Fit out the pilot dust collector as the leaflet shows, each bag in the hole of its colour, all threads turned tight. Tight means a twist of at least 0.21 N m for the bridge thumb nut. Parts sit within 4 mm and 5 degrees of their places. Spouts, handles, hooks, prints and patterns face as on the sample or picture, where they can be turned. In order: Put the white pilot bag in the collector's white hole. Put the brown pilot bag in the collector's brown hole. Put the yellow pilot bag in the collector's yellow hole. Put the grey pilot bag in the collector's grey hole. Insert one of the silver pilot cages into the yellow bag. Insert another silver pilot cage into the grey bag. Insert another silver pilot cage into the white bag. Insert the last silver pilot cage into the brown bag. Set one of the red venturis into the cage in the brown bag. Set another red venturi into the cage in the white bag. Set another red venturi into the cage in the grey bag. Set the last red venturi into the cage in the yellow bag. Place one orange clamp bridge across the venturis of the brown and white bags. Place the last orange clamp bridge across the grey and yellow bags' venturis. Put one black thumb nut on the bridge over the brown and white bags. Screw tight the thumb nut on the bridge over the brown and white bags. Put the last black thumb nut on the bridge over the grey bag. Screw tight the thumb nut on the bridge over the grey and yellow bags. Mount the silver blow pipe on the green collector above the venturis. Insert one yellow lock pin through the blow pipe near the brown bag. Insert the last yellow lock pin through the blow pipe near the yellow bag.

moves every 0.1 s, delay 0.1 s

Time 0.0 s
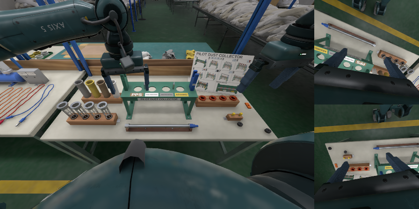C548 R580555315501600501401501483110e629512258 L477565323501600499401501483110e409519292 E490548

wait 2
R501500500500501500500
R502501500500503500500
R504501500500505500500e501502498
R506501500500506501500e502503495
R507502499500508501500e502503494
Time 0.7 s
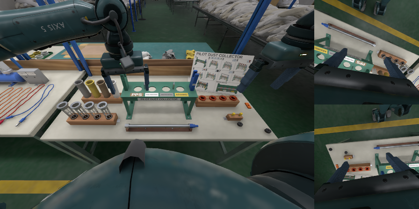C548 R581555315501600501401501487110e629513258 L477565323501600499401501483110e409519292 E490548

R507503499501510501500e503505493
R508504499501511501500e503506493
R509504500500512501500e503508495
R510505500500514501500e503508494
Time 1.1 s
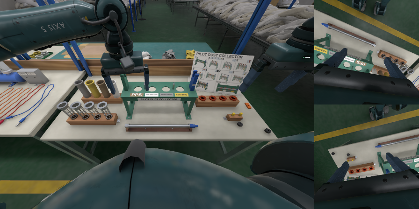C548 R584557315499600502400499501110e630515255 L477565323501600499401501483110e409519292 E490548

R510507499500515502500e503510493
R509507499500515502500e504511493
R509508499499516502500e503512496
R508509500499517502500e503512496
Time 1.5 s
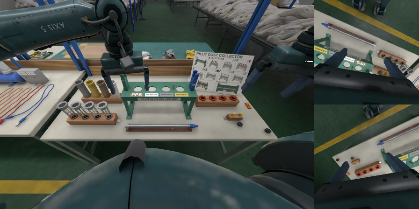C548 R588559314497600502402496522110e632520252 L477565323501600499401501483110e409519292 E490548

R507510500499517502500e503515497
R506510501499517503500e502513498
R504511501498517503500e502514500
R503511502498517502500e502515502
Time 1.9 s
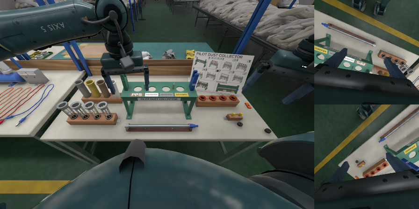C548 R591563314493600502411493545110e633525251 L477565323501600499401501483110e409519292 E490548

R501511503498516502500e502515503
R500510503498516502500e501513504
R499510504498516501500e501512505
R498510504498515500500e501511506
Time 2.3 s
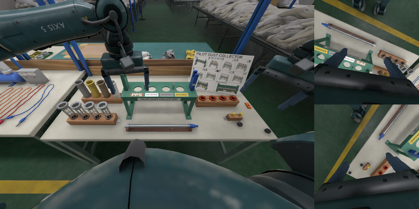C548 R592568315490599501425492566110e634531251 L477565323501600499401501483110e409519292 E490548

R497510505498515500500e501509507
R496509505498514500500e500508508
R497507505498513499500e500507509
R497506505498513499500e499507509 Le500501501
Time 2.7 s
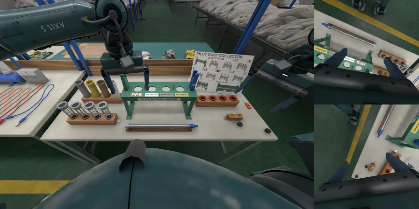C548 R591572317490599500442494581110e634535254 L477565323501600499401501483110e409519292 E490548

R497505506498512499500e500504509
R497505506499512498500e499502509
R497505505499511497500
R498503505499510497500
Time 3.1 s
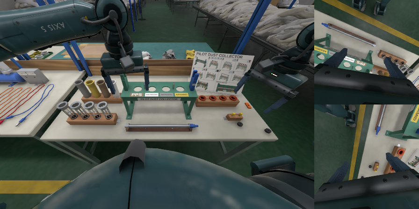C548 R590574320492600499457497590110e633537258 L477565323501600499401501483110e409519292 E490548

R499502505500509498500
R499502504500509498500
R500501504500509497500
R500500503500507497500
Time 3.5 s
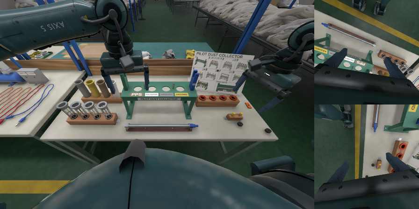C548 R589575322495600500471499596110e632537261 L477565323501600499401501483110e409519292 E490548

R500500503500506498500
R501500502500505498500
R501500502500504498500e500497501
R501500501500503499500
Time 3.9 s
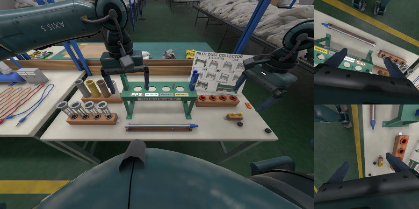C548 R589575323499600500480500598110e632537263 L477565323501600499401501483110e409519292 E490548

R500501501500502499500
hold
R500500500
hold
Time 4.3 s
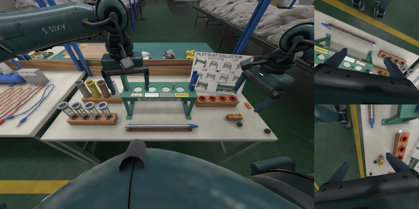C548 R589576323500600500483500599110e632537264 L477566323501600499401501483110e409520292 E490548

hold
B504500498
B514499493
B528499486
B542498479
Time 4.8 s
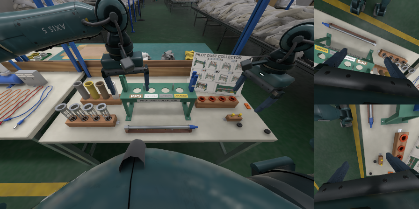C548 R589576323500600500483500599110e632537264 L477565323501600500401501483110e409520291 E490548

B553497473
B559497470
B560497470
B557497471
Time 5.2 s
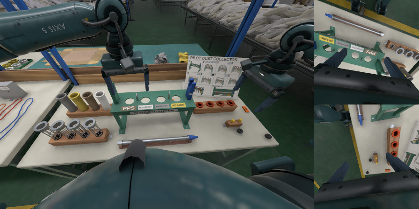C548 R589576323500600500483500599110e632537262 L477566323501600500401501483110e409520288 E490548

B549497475
B538498480
B524499488
hold
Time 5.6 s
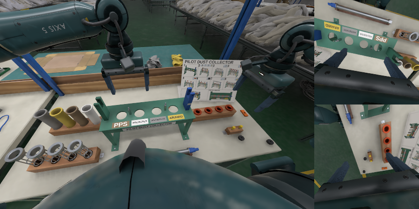C548 R589576323500600500483500599110e632537262 L477566323501600499401500483110e409520290 E490548

hold
hold
hold
hold
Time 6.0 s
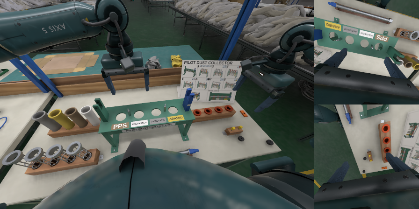C548 R589576323500600500483500599110e632537264 L477566323501600499401501483110e409520293 E490548

hold
hold
L491499502500498500468
L480499504500496500500
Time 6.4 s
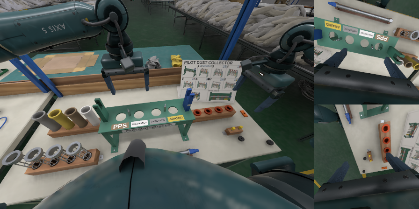C548 R589576323500600500483500599110e632537264 L477566323501600499401501483110e409520292 E490548

L466503507500492500500
L456507509500488500500
L454509510500484500500
L457509509500482500500
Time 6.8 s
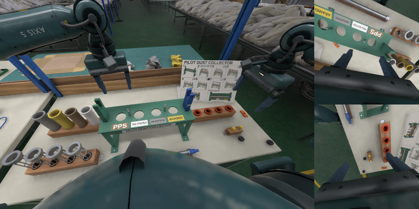C548 R589576323500600500483500599110e632537264 L461567326501600500405501469078e400522287 E490548

L464508507500481500500
L468507507500480501500
L472507506500480501500
L475507505500481500500
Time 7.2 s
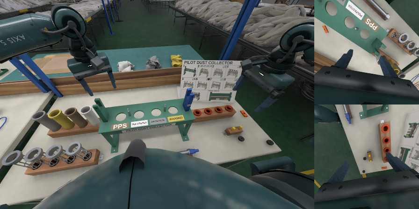C548 R589576323500600500483500599110e632537264 L446571329501600500417500444078e391525281 E490548

L476507505500481500500
L476506505500480500500e491499490
L478506505500481500500
L479506505500481500500
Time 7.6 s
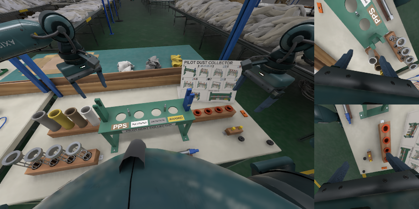C548 R589576323500600500483500599110e632537264 L436574331501600500437500422078e387526276 E490548

L478507505500481500500
L478507504500481500500
L478508504500481500500
L477509505500480500500
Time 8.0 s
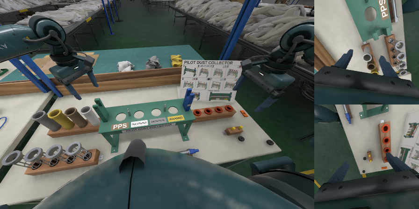C548 R589576323500600500483500599110e632537264 L427576333501600499461500408078e384527273 E490548

L475511505500480500500
L474513505500481501500
L472518505500481501500
L472524505501481500500
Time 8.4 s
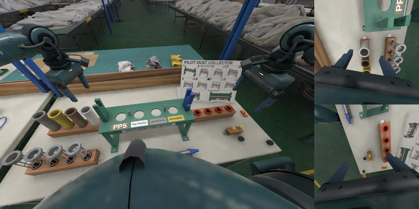C548 R589576323500600500483500599110e632537264 L416582336500600499489499401078e381529270 E490548

L474533504501482500500
L478539503500485500500
L486536502500490500500
L494526501500494500500
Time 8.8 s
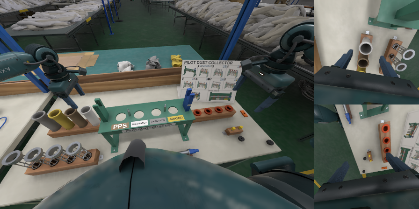C548 R589576323500600500483500599110e632537264 L406596337501600500513499401078e379535267 E490548

L499513500
hold
hold
hold
hold
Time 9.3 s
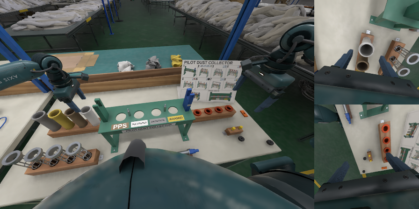C548 R589576323500600500483500599110e632537264 L405601337501600500517500401078e379538267 E490548

L500506500
L500514501
L500520501
L500521500e501504501
L500518500
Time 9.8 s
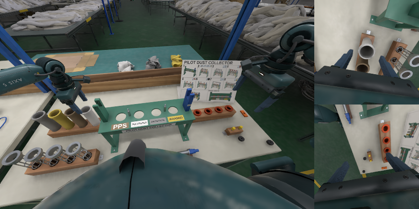C548 R589576323500600500483500599110e632537264 L405606337501600500517500401078e379540268 E490548

L500514500
L500509500
hold
hold
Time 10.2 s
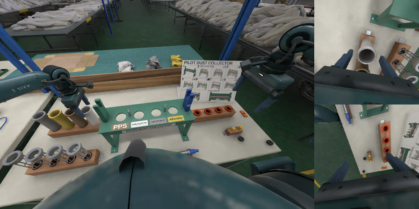C548 R589577323500600500483500599110e632537264 L405612337501600500517500401078e380542269 E490548

L500499500500500500470
hold
L500500500
hold
